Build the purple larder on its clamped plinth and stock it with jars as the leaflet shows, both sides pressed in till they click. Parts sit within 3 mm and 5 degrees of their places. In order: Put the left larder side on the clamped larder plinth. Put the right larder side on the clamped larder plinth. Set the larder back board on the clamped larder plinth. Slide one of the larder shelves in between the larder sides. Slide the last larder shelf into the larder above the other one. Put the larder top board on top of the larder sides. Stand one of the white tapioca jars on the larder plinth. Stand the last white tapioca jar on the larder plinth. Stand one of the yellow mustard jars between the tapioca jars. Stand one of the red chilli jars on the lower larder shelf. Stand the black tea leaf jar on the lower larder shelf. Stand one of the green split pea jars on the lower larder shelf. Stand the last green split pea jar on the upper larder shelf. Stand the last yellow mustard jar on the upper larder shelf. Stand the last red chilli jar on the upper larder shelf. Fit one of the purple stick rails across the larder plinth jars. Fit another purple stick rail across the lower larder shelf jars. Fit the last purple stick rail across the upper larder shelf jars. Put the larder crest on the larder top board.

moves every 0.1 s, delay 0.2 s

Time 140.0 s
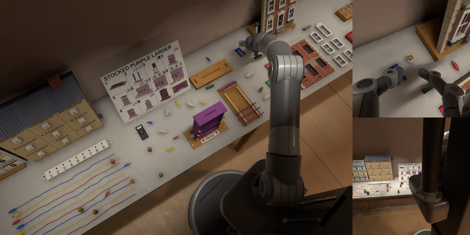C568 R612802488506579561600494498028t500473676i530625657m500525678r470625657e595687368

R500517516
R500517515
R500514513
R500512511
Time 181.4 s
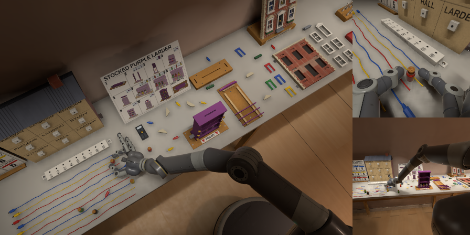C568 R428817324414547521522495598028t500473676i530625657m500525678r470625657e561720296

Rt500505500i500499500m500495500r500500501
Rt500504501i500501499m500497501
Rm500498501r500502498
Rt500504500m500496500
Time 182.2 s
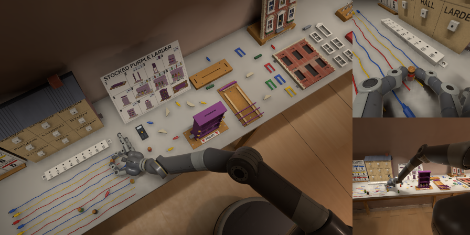C568 R428817324414547521522495598012t500482676i530624657m500517678r470621660e561720296

Ri500492506r500499501
R500496500i500492506
R500490500t500504499i500492505r500502499
R500483500i500493504
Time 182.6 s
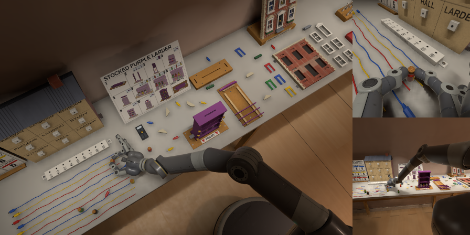C568 R428817324414547521522495598011t500482676i530615665m500516678r470613667e561719296

R500479500
R500479501i500497502
R500483500r500499501e500484497
R500489500e498489496
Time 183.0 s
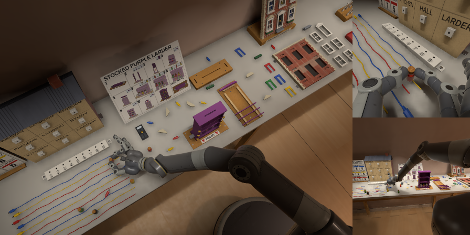C568 R428810324414547522522495597011t500482676i530607670m500516678r470614666e561714296

Re500495498
hold
hold
hold
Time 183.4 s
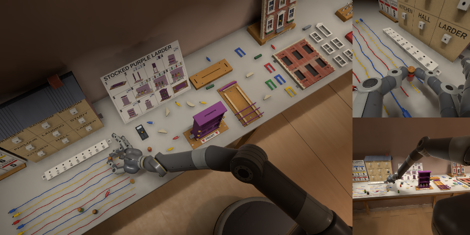C568 R428805324414547521522495598011t500482676i530605671m500516678r470613667e561709295

R509498500500502500500
R521497500499505500500
R535494501500508500500
R546493502500510500500
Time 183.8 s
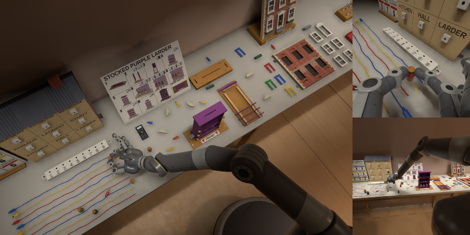C568 R429805324415547522523495597011t500482676i530605671m500516678r470613667e562707295

R554493503500512500500
R558493504500514500500
R559492503500514500500
R559492502500514499500
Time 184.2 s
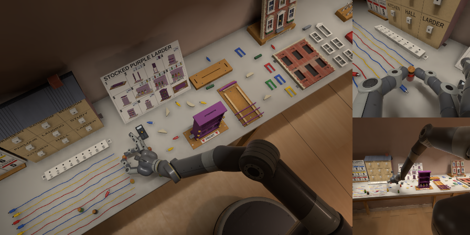C568 R448802324418547534536495593011t500482676i530605671m500516678r470613667e566692294

R559493501500514499500e511473493
R559495499500514500500
R558496495501513500500
R557498493501513499500
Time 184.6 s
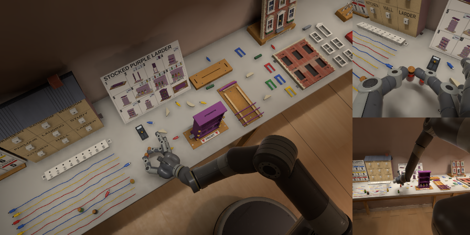C568 R478798325429547552557496582011t500482676i530605671m500516678r470613667e574677292

R557499490500513500500
R557501487500512500500
R557501486501512500500
R555502487501512500500
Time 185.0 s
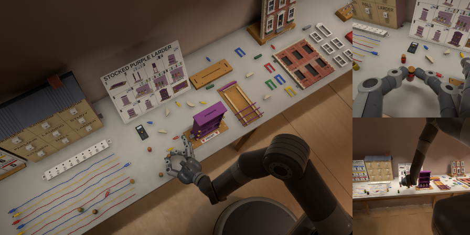C568 R501797322438547563570495572011t500482676i530605671m500516678r470613667e577672291

R550502494500512500500
R545501504500512500500
R539499515500508500500
R533498526501504500500
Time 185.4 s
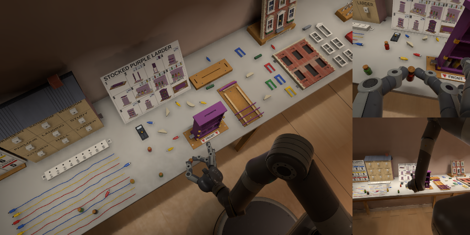C568 R525797317450547573581495559011t500482676i530605671m500516678r470613667e578671290

R527496538
R522495547500501499500
R517495549
R513494546
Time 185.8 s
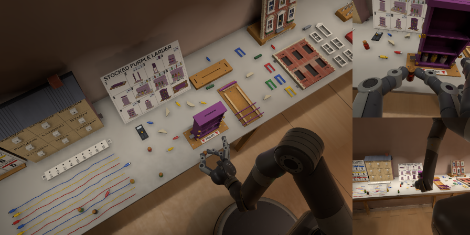C568 R540796328455546577585495553011t500482676i530605671m500516678r470613667e585668294

R510495535
R507497523
R503498511
hold
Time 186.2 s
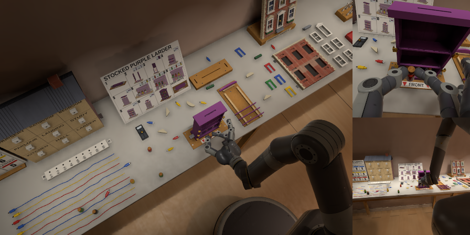C568 R547794347456547577585494552011t500482676i530605671m500516678r470613667e596665298

R500500500
hold
hold
hold
R496500505
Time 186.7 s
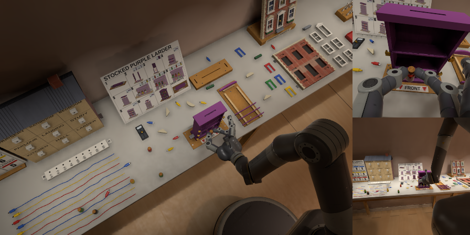C568 R548794350456547577585494552011t500482676i530605671m500516678r470613667e597664298

R493501511
R491501514
R491501514
R493502511
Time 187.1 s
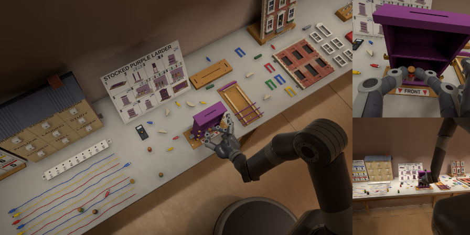C568 R545794354456547577585494552011t500482676i530605671m500516678r470613667e597665299

R496502507
R498501503
hold
R500500500
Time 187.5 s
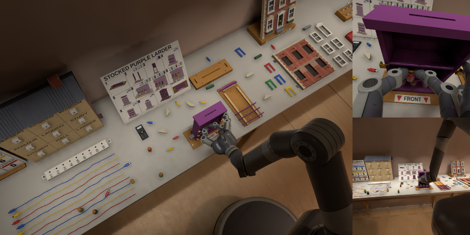C568 R543795357456547577585494552011t500482676i530605671m500516678r470613667e596666299

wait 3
Rt500502500m500496499
R500501500t500499500m500499500
Rt500498500m500502500
R501500499t500497500m500503500
R502500497t500496500m500504500
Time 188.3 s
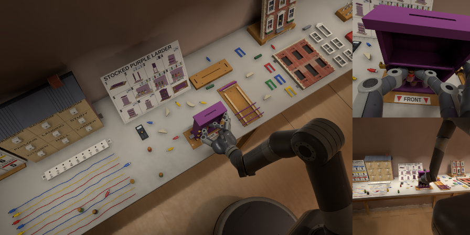C568 R543795358456547577585494552012t500481676i530605671m500517679r470613667e596667300

R502500496i500501499r500501499
R504500493i500510494r500506495
R506500489i500514490r500508494
R507500489i500514490r500509492
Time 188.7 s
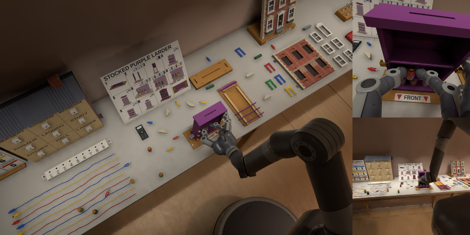C568 R543795356456547577585494552019t500478676i530605671m500520679r470613667e596667300

R506500491i500510492r500507494
R504501495i500507494
R501500499r500503497
hold
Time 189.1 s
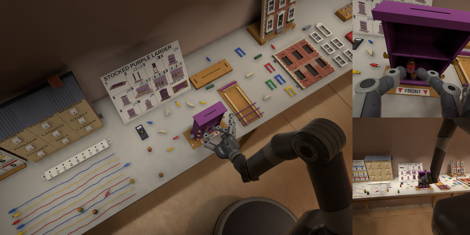C568 R546795352456547577585494552021t500477676i530620661m500521679r470621660e596666299

Rr500501499
R501500500t500505499i500501499m500494499
R505502503502500500500t500506499
R510505506504500500500m500494500
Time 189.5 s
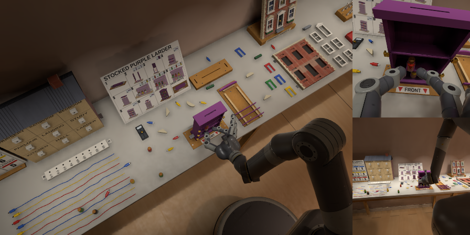C568 R546795352456547577585494552020t500477676i530624657m500521679r470624657e597666299

R514507509506500500500t500505500m500496500
R515507510507500500500t500502500i500499502m500496499r500499501
R513507510507501501500t500502500i500500501m500498500r500501500
R508505511505501501500i500499501m500496499r500499501
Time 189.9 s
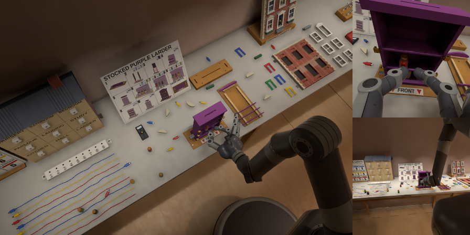C568 R551798354456542580585491552008t500483676i530625657m500514678r470625657e597670303

R501503513503500500500t500503499i500494505m500495498r500494505
R495500513t500501500i500501499m500501500r500499500
R491500511i500503497r500504496
R489500507500498500500i500503497r500509492
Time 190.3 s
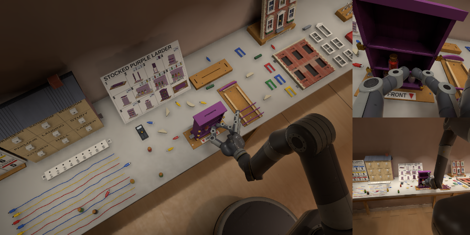C568 R553799360457537582585488551002t500485675i530619662m500510677r470619662e598676307

R488500505500495500500i500505496
R489500504500493500500r500505496
R489500502500495500500i500505496
R489500500i500505496
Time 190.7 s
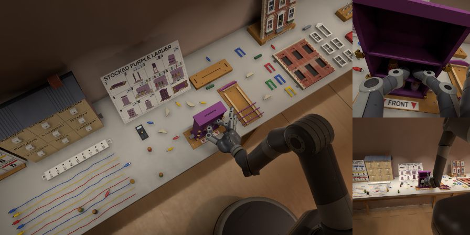C568 R548799363453536580583487555005t500485676i530619662m500513678r470624658e597677307

R492499499i500503497
R498499500
R505500499499503500500
R510500497499506500500i500503497
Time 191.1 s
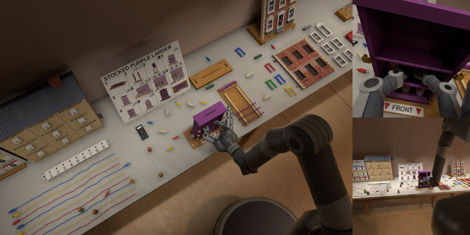C568 R545799363450536579581487557005t500485676i530623659m500513678r470625657e596677307

R513499490500505500500
R514499484501504500500
R514499480501503500500
R513499478500503500500r500499500
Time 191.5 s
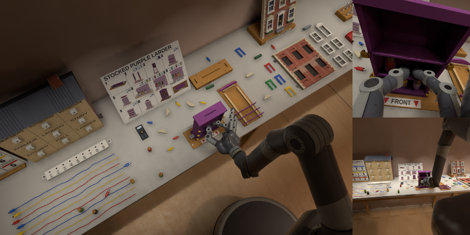C568 R549799360455537582585488552005t500485676i530622659m500513678r470625656e596676307

R510499483
R507499489500501500500
R504500494500501500500
Rr500501500
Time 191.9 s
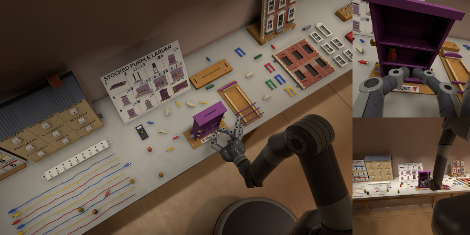C568 R555799352458537583586488549005t500485676i530622659m500513678r470624657e597676307

Rr500500501
Rr500500501
R498500499t500495500m500505500
R492500494t500489500m500512500
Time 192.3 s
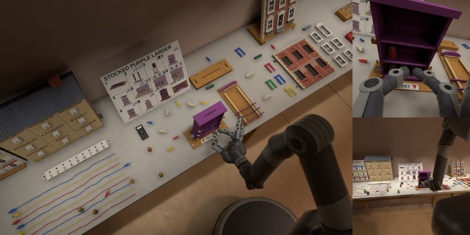C568 R555799351459537583587488548005t500485676i530622659m500513678r470625656e596676307

R484500488500499500500e488501494
R473501480499498500500r500501499e481502490
R463502472499497500500t500496500
R457502467499497500500
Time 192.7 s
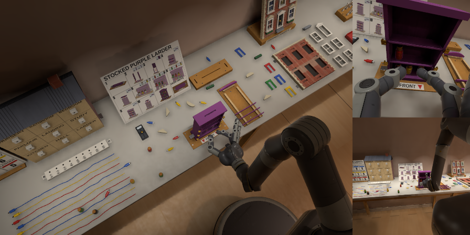C568 R550799347458537583586488549024t500476676i530622659m500523678r470624658e594676306

R454502465499497500500r500502498
R453502464498497500500
R453502464498497500500
R453502464499497500500
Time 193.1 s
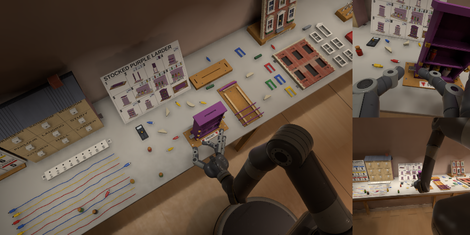C568 R527800331454539580584489554028t500474676i530622659m500525678r470623659e580679298

R452502464499496500500
R452502464498496500500
R453502464498497500500e480509484
R453502464498497500500e480511484
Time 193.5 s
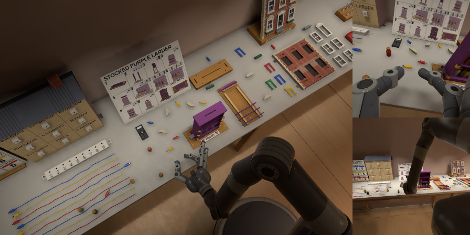C568 R508801317450540577581490558028t500473676i530622659m500525678r470623659e571681292

R453502464498496500500e480510482
R453502463499496500500e480511481
R453501464499496500500e481513481
R453502464498496500500e483514483
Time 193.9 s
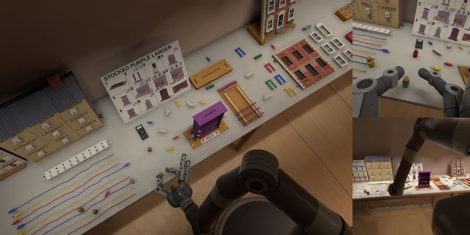C568 R487802301447542574578491562028t500473676i530622659m500525678r470623659e561686284

R453501465498496500500e483515481
R454502464498496500500e483516480
R454502464498496500500e483518479
R453501464498496500500e483521478
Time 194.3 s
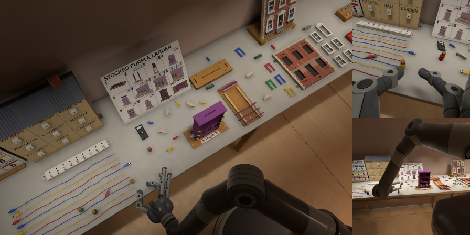C568 R465803286443543570575492566028t500473676i530622659m500525678r470623659e552693275

R453501464499496500500e484523477
R453502464498496500500
R454502465498496500500
R457501467499496501500
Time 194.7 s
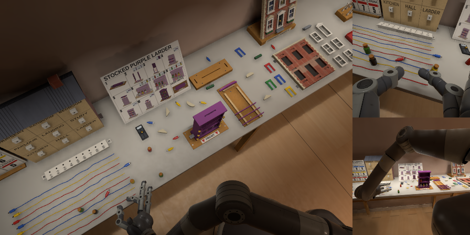C568 R441804267440546566571493570028t500473676i530622659m500525678r470623659e543704262

R462501471499496501500
R472501479
R482500487499498500500
R491499494
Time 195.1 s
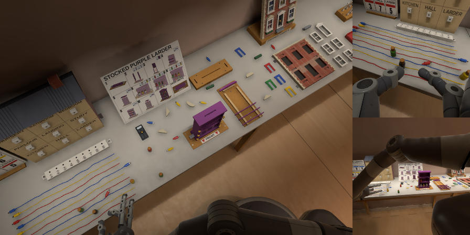C568 R425805256438546563569494572028t500473676i530622659m500525678r470623659e538713252

hold
R500500500
hold
R500501500
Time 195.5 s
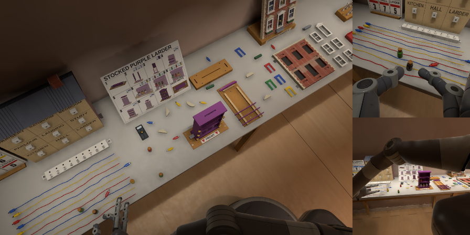C568 R422805253437547562568495573028t500473676i530622659m500525678r470623659e537716248

R497504503
R494508506
R490513509
R487516512
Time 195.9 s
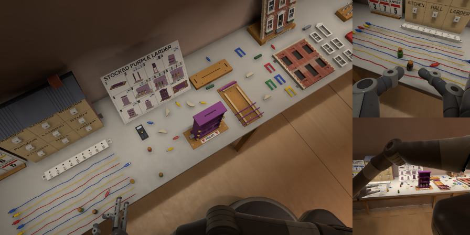C568 R421806254437547562568495573028t500473676i530622659m500525678r470623659e537717248

R487515512
R488513511500499501500
R489510510
R491508509
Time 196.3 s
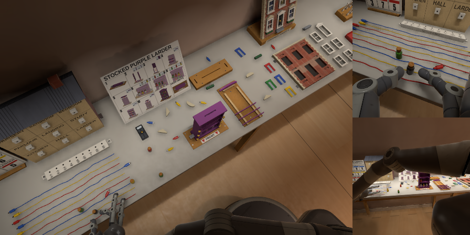C568 R415813260437547562568495573028t500473676i530622659m500525678r470623659e537727246

R492506507
R494504506
R497502504
R499500502
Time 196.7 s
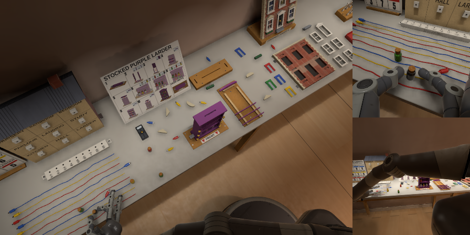C568 R411816263436547562568495574028t500473676i530622659m500525678r470623659e537732244

hold
hold
Rt500508500i500503497m500492500r500502498
Rt500501500m500499500
Rt500504499i500500499m500495499r500499500
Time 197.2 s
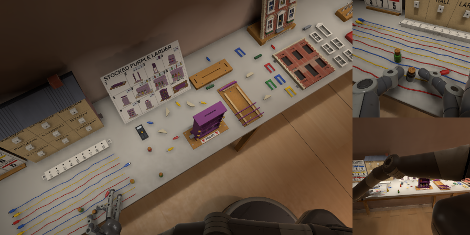C568 R411816263436546561567495574028t500474676i530622659m500525678r470623659e537733244

Rt500505500i500503497m500496500r500502498
Rt500504500r500503497
Rt500504501
Rt500504500m500496500
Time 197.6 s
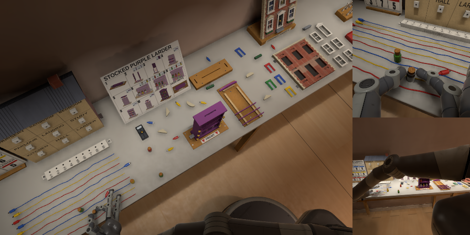C568 R411816263436546561567495574017t500479675i530619662m500519678r470620662e537733244

Rt500501500m500499500
Rt500503499i500502498m500494498r500502498
Rt500502499i500499501m500495498r500499501
Rt500503499i500497502m500494498r500498502
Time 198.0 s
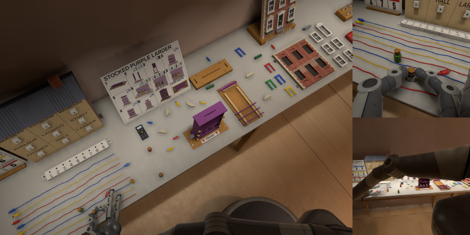C568 R411816263436546561567495574013t500481676i530621661m500518678r470620661e537733244

Ri500497502r500497502
R500496500t500504499i500497502
R500490500i500494504r500498502
R500484501i500493505r500495504
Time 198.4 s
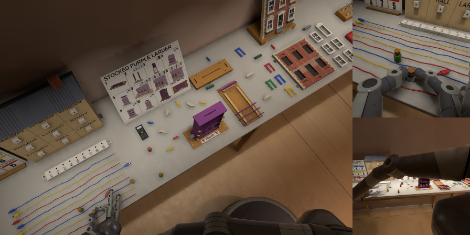C568 R411816263436546561567495574012t500481676i530617664m500516678r470617664e537733244

R500479500i500493505r500494504
R500479500i500494504m500494498r500497502
R500482500
R500489500r500498501
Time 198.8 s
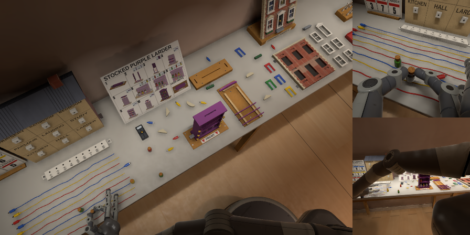C568 R411809263436546561567495574011t500482676i530610669m500516678r470611668e537728246

hold
Ri500498501r500496502e500502503
Rr500496502
hold
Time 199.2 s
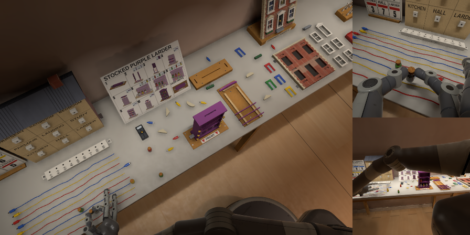C568 R411805263436547561567495574011t500482676i530607670m500516678r470609669e537724247

hold
hold
R509498505500501500500
R519496511
R532493519500502500500
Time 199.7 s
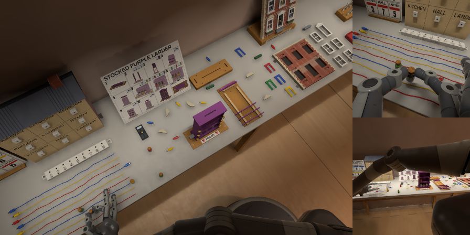C568 R411805263436546561567495574011t500482676i530605671m500516678r470606670e537725248

R543491525
R549491529500503500500
R552492531500504499500e518466533
R554494531500504499500e520468531
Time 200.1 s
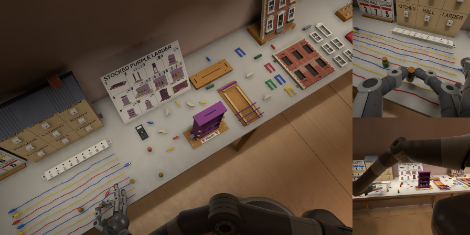C568 R424803270437546563569495572011t500482676i530605671m500516678r470606670e540712259

R554495532500505500500e520471526
R554496532500506500500e520474523
R554497532500506499500e520477521
R553498532500505499500e520478519
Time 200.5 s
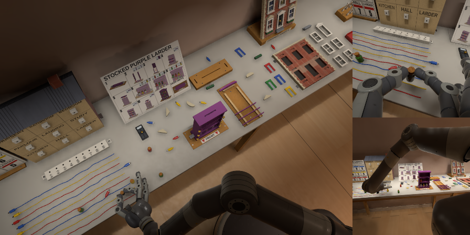C568 R448800284440546565572496569011t500482676i530605671m500516678r470606670e549697272

R554498532501505499500e521480519
R554498532501505500500e522482519
R554498532500505500500e522483517
R554498532500505499500e523483516
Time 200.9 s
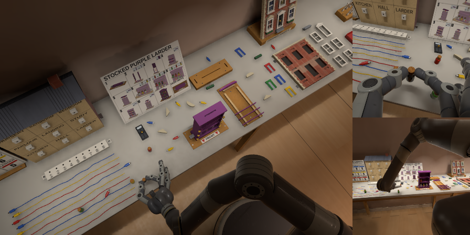C568 R472799297445547569577496564011t500482676i530605671m500516678r470606670e559687282

R554499532500506499500e523485516
R554499532500506500500e524487516
R554498531501505500500e525487515
R554498531501504500500e526488515
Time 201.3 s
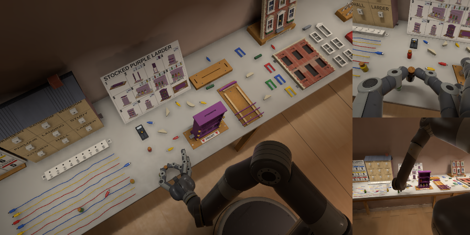C568 R496798311450547573581496558011t500482676i530605671m500516678r470606670e570679289

R552498531500505500500e527489515
R552499532500505500500
R551498533500505500500
R549497536500504499500
